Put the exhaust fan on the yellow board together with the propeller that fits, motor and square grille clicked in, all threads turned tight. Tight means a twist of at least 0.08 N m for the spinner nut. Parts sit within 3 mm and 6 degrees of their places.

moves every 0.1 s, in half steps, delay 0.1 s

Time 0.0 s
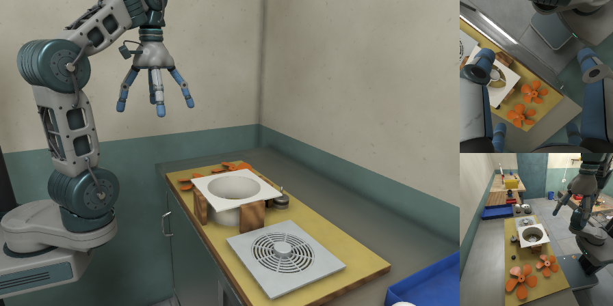C520 R449535440500600500466500594160t500407658i593500658m500593658r407500658e416508389

hold
B505500500
B515500500
B523500500
B522500500
B512500500
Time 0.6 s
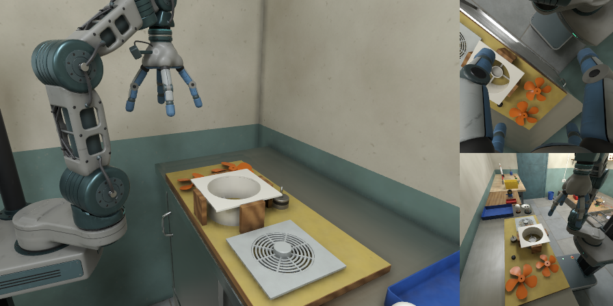C520 R458536443500600500466500594160t500407658i593500658m500593658r407500658e423508391

hold
hold
hold
hold
hold
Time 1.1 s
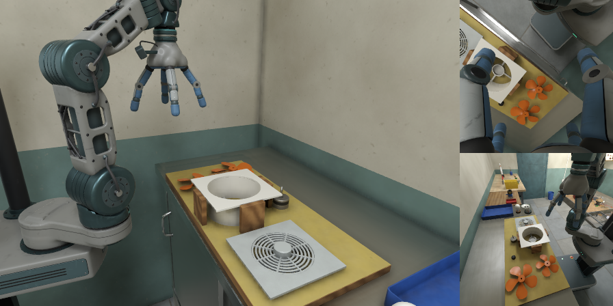C520 R458535443500600500466500594160t500407658i593500658m500593658r407500658e424508392

hold
hold
R524514500500504500500t500506500i494500500m500494500r506500500
R550530499500510500500t500512500i488500500m500488500r512500500
R578546499500516500500t500511500i489500500m500489500r511500500
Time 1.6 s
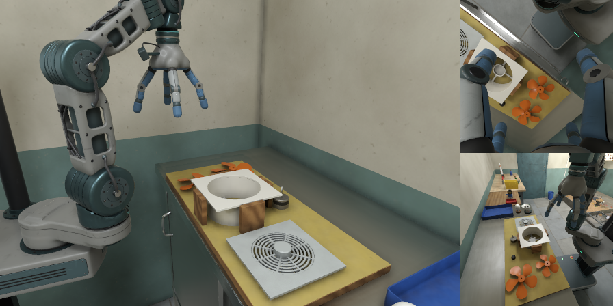C520 R461537443500600500468500595160t500411658i590500658m500590658r410500658e424508392

R595554499500522500500t500511499i489500499m500489499r511500499
R602560499500528500500t500511500i489500500m500489500r511500500
R605562499500532497500t500511500i489500500m500489500r511500500
R606560498500534497500t500512500i488500500m500489500r511500500
R606560498500536497500t500511500i489500500m500489500r511500500
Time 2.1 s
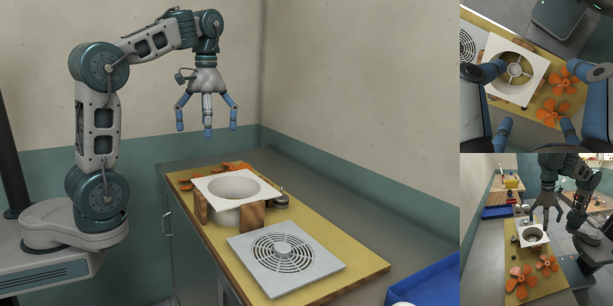C520 R488553443499600500493500600119t500432658i570500658m500570658r430500658e435510400

R606562498500538497500t500512500i489500500m500489500r511500500
R605562499500538497500t500512500i489500500m500489500r511500500
R605560499500538497500t500512500i489500500m500489500r511500500
R605560499500536497500t500512500i488500500m500488500r512500500
R606562498500534497500t500512500i488500500m500488500r512500500e583548527
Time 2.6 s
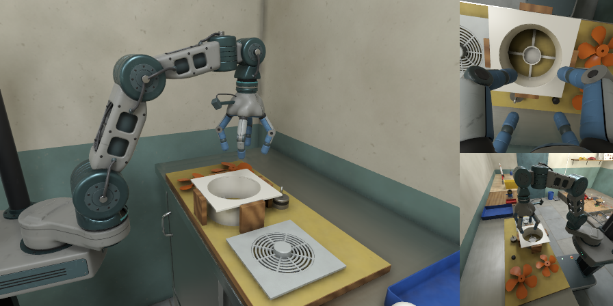C520 R516570442499600500527500596084t500451658i553500658m500554658r446500658e453516409

R605562499500532497500t500512500i488500500m500488500r512500500e586556527
R604562498500530497500t500513500i487500500m500487500r513500500
R596556501500524497500t500513500i487500500m500487500r513500500
R578546503500518497500t500513500i487500500m500487500r513500500
R557532501499512498500t500513500i487500500m500487500r513500500
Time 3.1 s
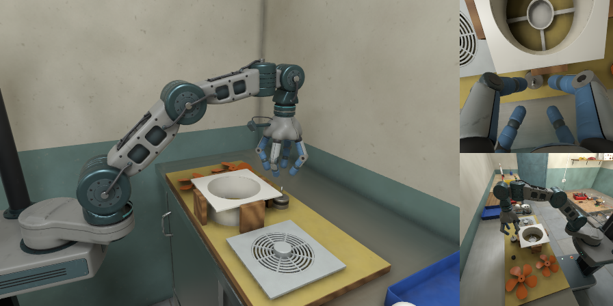C520 R541585442499600500549500587044t500471658i534500658m500535658r465500658e474532418

R532516500t500506500i487500500m500487500r513500500
Rt500503499i491500499m500491499r509500499
Rt500511495i485500493m500484493r516500493
R498498501502500499500t500503500i496500500m500495500r505500500
Rt500508496i486500493m500486493r514500493
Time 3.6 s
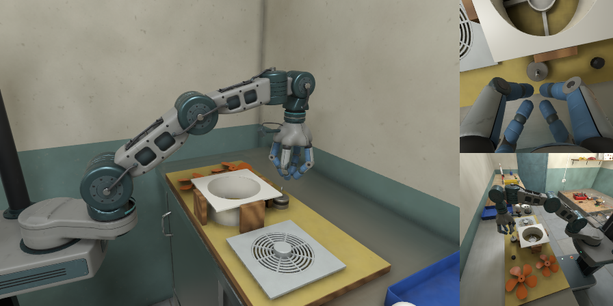C520 R545587442500600500551500586014t500484655i517500655m500517655r483500655e478536419

Rt500497502i502500503m500503503r497500503
Rt500506497i492500496m500492496r508500496
R494510499500502500500t500503499i496500498m500495498r505500498
R480530497500508500500t500499500i500500499m500499500r501500500
R475548496500508500500t500493503i507500503m500507503r493500503e468464483
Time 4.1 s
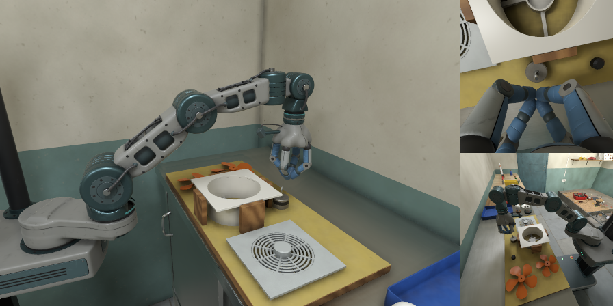C520 R544588442500600500552500585005t500487654i512500653m500512654r489500654e477535419

R483558497500506500500t500492503i509500504m500509504r491500504e480478489
R494550502t500501502i502500503m500500503r499500503
R500528500t500503501m500498502
R500508497t500505500i496500501m500495500r505500500
Rt500500499i496500501m500494500r506500500
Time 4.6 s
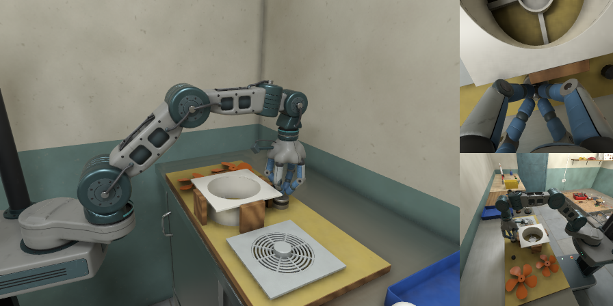C520 R541599441500600500555500583012t500484658i516500657m500515658r485500658e473531416

Rt500499500i495500500m500494500r505500500
Ri499500500m500494500r505500500
Ri500500499m500494499r506500499
Rt500507497i488500494m500489494r511500494
Rt500517491i474500485m500475483r524500484
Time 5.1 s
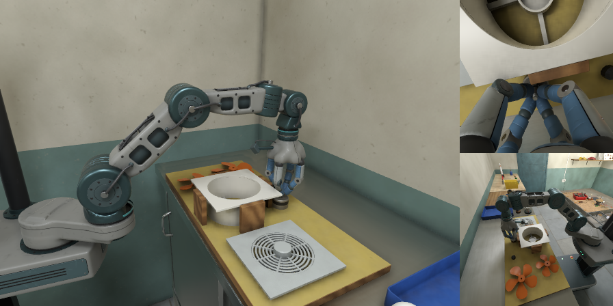C520 R541599442500600500555500583009t500482658i515500658m500511659r489500659e473531416

R500494500t500519489i470500481m500471479r529500479
R504470502t500518489i471500480m500470478r529500479
R507438503t500520487i466500475m500466473r533500474
R511408505t500523485i462500470m500463468r536500469
R509390506t500527481i459500464m500460463r540500463
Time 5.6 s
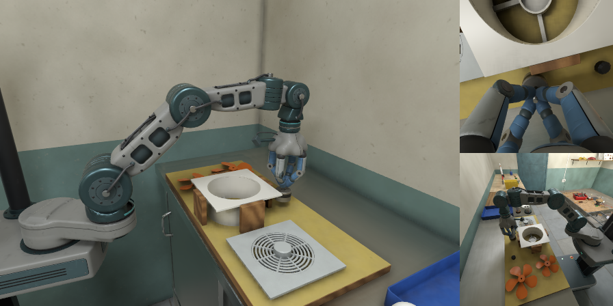C520 R542588442500600500555500583002t500486656i511500657m500507657r492500657e475532418

R479400498t500529478i456500459m500457457r544500457
R437424488t500532475i453500453m500454451r547500451
R401452475m500455452
R382480471m500455451
R377506475
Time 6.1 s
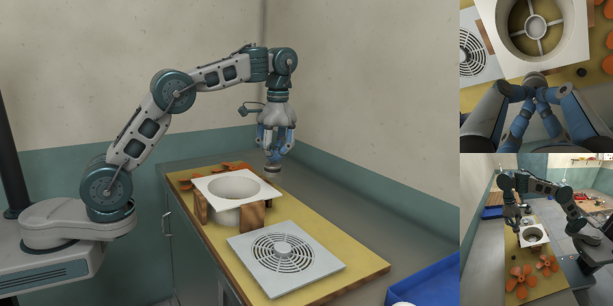C520 R528572439500600500555500583001t500487655i510500656m500506656r492500657e465523415

R378520474
R401548477
R432580484
R465586493
R486570498
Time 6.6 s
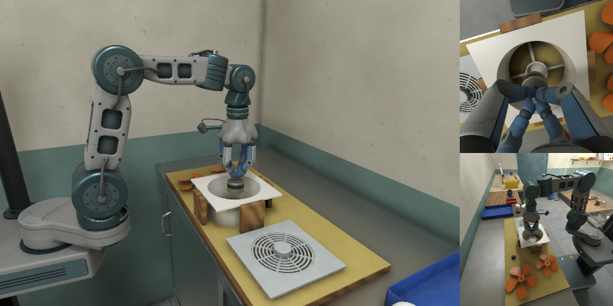C520 R504585433500600500555500583001t500486656i510500656m500506656r492500657e440510401

R497538500
R500514500
hold
hold
R501506502503500498500
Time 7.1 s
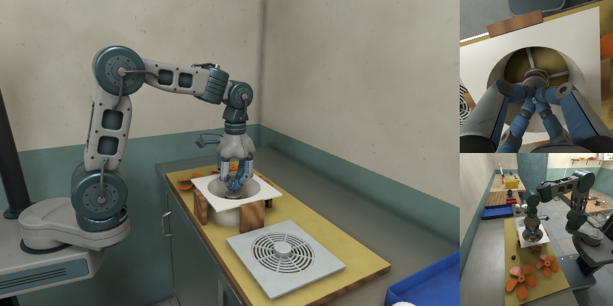C520 R503592433500600500555500583001t500486656i509500656m500506656r492500657e441511401

R502514503505500494500
R501520502
R498520501503500498500
R498522501
R500520500t500532476i455499454m500456453
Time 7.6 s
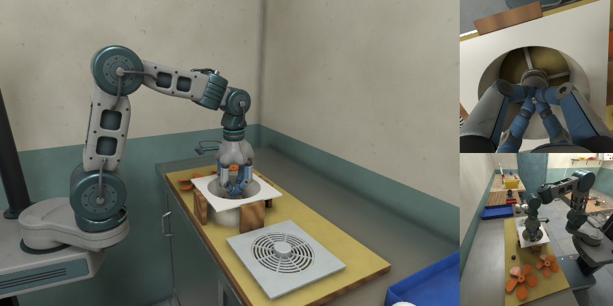C520 R503598434503600503555496583001t500486656i509500656m500506656r492500657e441511400

R500520500
R499524498
R499524498t500532475i454500453m500455452r547500450
R500524500
hold
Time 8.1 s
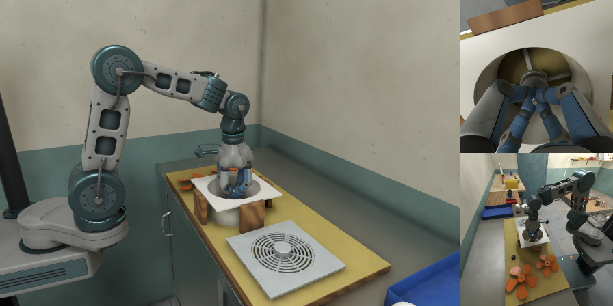C520 R503599434504600504555495583000t500487655i509500656m500506656r491500657e441510400

hold
R499530498
R500536497
R499536498
hold
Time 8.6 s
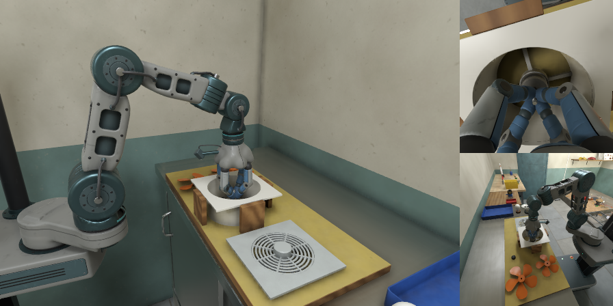C520 R503599434504600504555495583000t500486654i509500656m500506656r491500657e441511400

hold
hold
R499520498
R499508498
R500498500
R500492500
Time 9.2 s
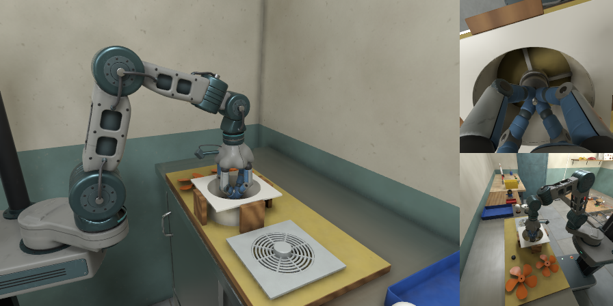C520 R503599434503600503555495583001t500486654i510500656m500506656r491500657e441511400

R500492500
Rr547500451
Rm500456453
Ri454500453m500455452
hold
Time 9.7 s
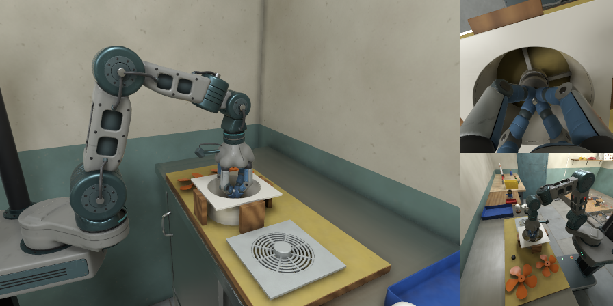C520 R503599434503600503555496583001t500486654i509500656m500506656r491500657e441511400

R500500500t500518489i473500480m500473479r529500479
R500502500t500499500i499500500m500499500r501500500
R500502500t500498500i502500500m500501500r498500500
Rt500497500i504500500m500504500r496500500
Rt500494500i508500499m500511500r490500499
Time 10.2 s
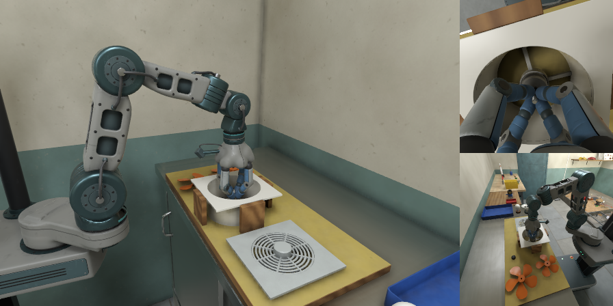C520 R503599434503600503555496583007t500483655i513500657m500509657r489500657e441511400

R499498498t500492502i509500500m500512501r490500500
R499484498t500486502i514500500m500517501r485500500
R500460500t500478502i522500501m500523501r478500501
R493434510498498501500t500485500m500519500r482500500
R482416527495496503500t500494500
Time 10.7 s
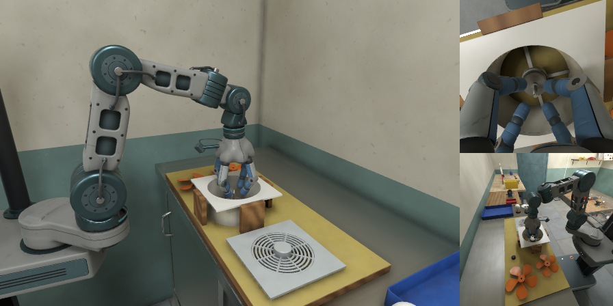C520 R503593434503600503555496583050t500462658i532500657m500531658r468500658e440510400

R469422549495494503500
R453450575495492503500r498500500
R440478592497490502500m500501500
R436494600498490501500e496500532
R437500598500490503500
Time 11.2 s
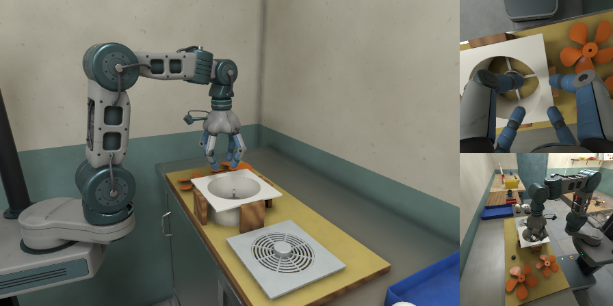C520 R490579454501600500549500587060t500461657i540500658m500539657r460500657e435509407

R438500596500490503500
R438506596501492502500
R442516590500492500500
R455530568500494500500t500499500
R476542539
